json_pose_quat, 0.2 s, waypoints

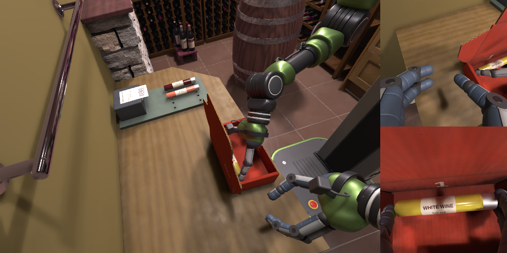R 600 -6 858, 49 -3 -87, -5 -100 0, 126, tips 0 -82 141, 12 82 142, -12 82 141. L 602 202 991, 64 -30 -71, -48 -88 -6, 32, tips 0 25 146, 12 -24 147, -12 -24 146. Base. Camera 750 266 1410, -8 -61 -78, -95 28 -12
{"right": {"position": [0.600, -0.006, 0.858], "rotation": [0.007, 0.967, -0.024, 0.255], "gripper": 0.126, "thumb": [0.000, -0.082, 0.141], "index": [0.012, 0.082, 0.142], "middle": [-0.012, 0.082, 0.141]}, "left": {"position": [0.602, 0.202, 0.991], "rotation": [0.066, 0.892, -0.240, 0.377], "gripper": 0.032, "thumb": [0.000, 0.025, 0.146], "index": [0.012, -0.024, 0.147], "middle": [-0.012, -0.024, 0.146]}, "base": [0.000, 0.000, 0.000]}

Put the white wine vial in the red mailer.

{"right": {"position": [0.600, -0.006, 0.841], "rotation": [0.006, 0.966, -0.024, 0.256], "thumb": [0.000, -0.073, 0.145], "index": [0.012, 0.074, 0.145], "middle": [-0.012, 0.075, 0.145]}, "left": {"position": [0.601, 0.202, 0.991], "rotation": [0.065, 0.893, -0.240, 0.376], "gripper": 0.031}}
